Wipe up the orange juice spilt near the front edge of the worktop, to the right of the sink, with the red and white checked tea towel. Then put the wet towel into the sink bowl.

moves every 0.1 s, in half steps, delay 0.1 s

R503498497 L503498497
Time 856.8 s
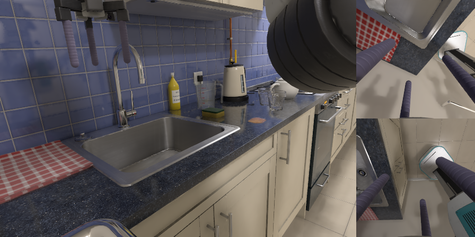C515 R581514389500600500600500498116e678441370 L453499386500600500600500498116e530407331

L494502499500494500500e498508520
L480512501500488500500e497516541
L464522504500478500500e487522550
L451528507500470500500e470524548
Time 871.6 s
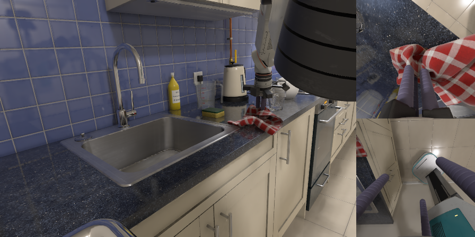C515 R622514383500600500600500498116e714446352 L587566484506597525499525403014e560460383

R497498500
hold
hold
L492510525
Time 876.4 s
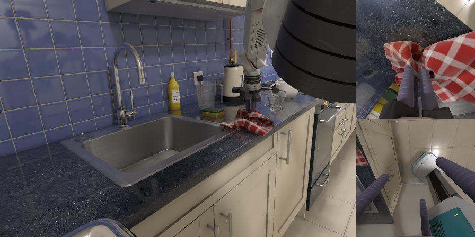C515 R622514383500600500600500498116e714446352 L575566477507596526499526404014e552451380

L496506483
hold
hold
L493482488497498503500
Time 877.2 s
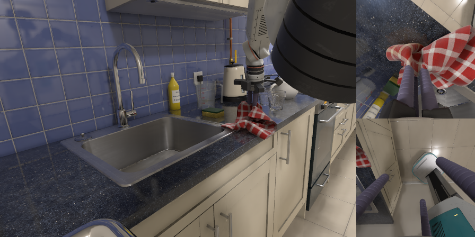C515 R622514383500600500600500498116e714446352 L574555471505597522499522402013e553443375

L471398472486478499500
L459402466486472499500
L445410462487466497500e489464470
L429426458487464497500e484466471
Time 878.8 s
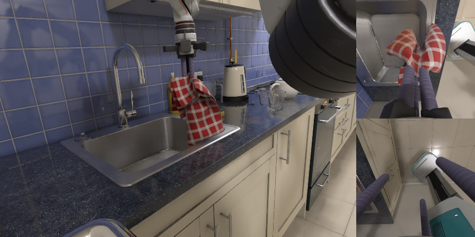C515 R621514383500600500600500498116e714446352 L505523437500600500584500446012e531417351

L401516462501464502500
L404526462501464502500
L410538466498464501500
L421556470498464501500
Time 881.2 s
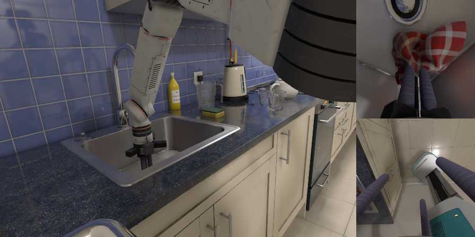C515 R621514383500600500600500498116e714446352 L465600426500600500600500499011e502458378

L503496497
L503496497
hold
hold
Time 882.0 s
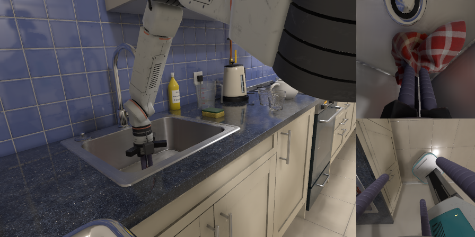C515 R621514383500600500600500498116e714446352 L465600426500600500600500499011e502458378

hold
L502498499500500500535
hold
hold
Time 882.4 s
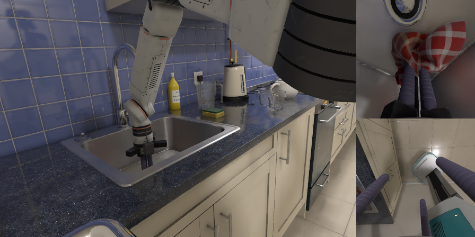C515 R621514383500600500600500498116e714446352 L465600426500600500600500499011e502458378

L500496497
hold
hold
hold
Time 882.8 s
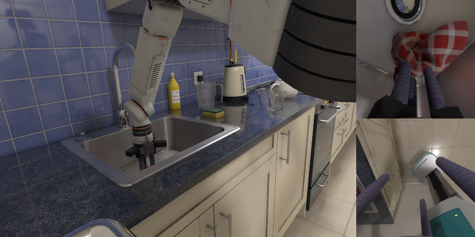C515 R621514383500600500600500498116e714446352 L465600426500600500600500499041e502458378

hold
L502492499500500500535
L502476499
L502454499500500500540
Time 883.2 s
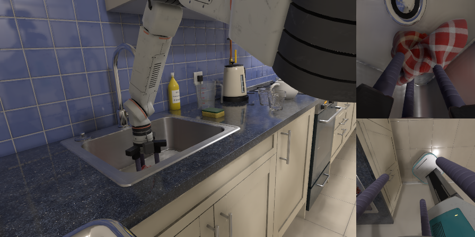C515 R621514383500600500600500498116e714446352 L465599426500600500600500499063e502457378

L502434496500500500534
L503418497
L503408497
L502402496
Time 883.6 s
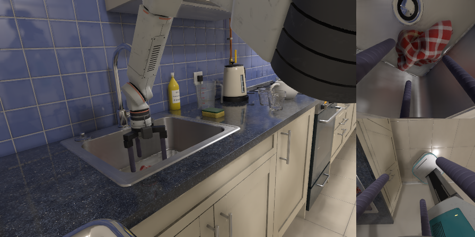C515 R621514383500600500600500498116e714446352 L465584426500600500600500499116e504448373

L506402492e531446472
L511402488
L519404482
L525406474
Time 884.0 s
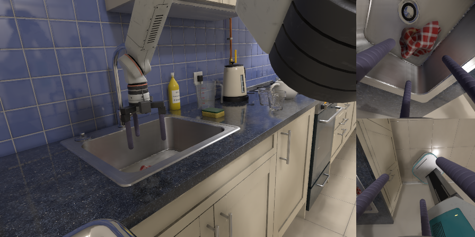C515 R621514383500600500600500498116e714446352 L466565424500600500600500499116e510434366

L532412466
L537416460
L543422454
L544430456
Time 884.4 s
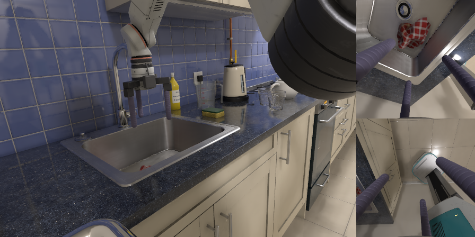C515 R621514383500600500600500498116e714446352 L474543417500600501600500499116e518421354

L536442462
L527458473
L514480486
hold
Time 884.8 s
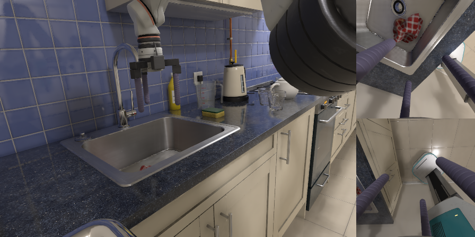C515 R622514383500600500600500498116e714446352 L481532410500600500600500499116e526412342

hold
L499500498
hold
hold
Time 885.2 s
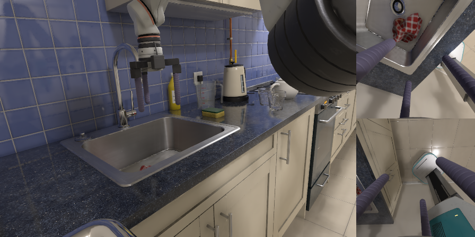C515 R621514383500600500600500498116e714446352 L481532410500600500600500499116e526412342

hold
L500498497
hold
hold
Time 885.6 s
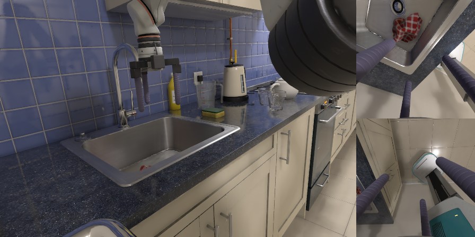C515 R621514383500600500600500498116e714446352 L481532409500600500600500499116e526412342

hold
hold
hold
hold
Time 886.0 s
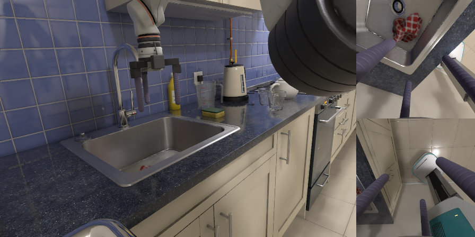C515 R621514383500600500600500498116e714446352 L481532409500600500600500499116e526412342

hold
hold
hold
hold
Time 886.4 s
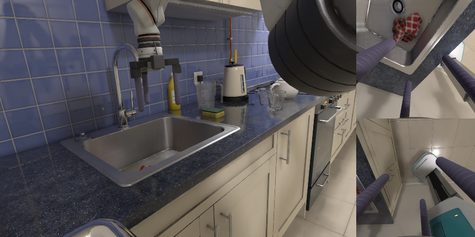C515 R621514383500600500600500498116e714446352 L481532409500600500600500499116e526412342

hold
hold
hold
hold
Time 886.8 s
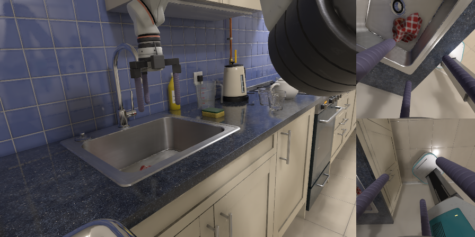C515 R621514383500600500600500498116e714446352 L481532409500600500600500499116e526412342

done
